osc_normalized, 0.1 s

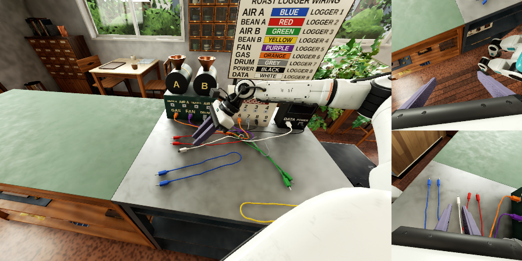R 496 -239 914, 24 57 -79, 92 -40 0, 31. L 327 392 1021, 16 -20 -97, -77 -64 0, 128. Base. Head -29 40. Camera 144 -41 1302, 67 -37 -64, -49 -87 0

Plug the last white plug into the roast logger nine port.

[0.035, 0.052, -0.025, 0.000, 0.000, 0.070, 0.63, 0.000, 0.000, 0.000, 0.000, 0.000, 0.000, -1.00, 0.000, 0.000, 0.000, 0.000, 0.000]
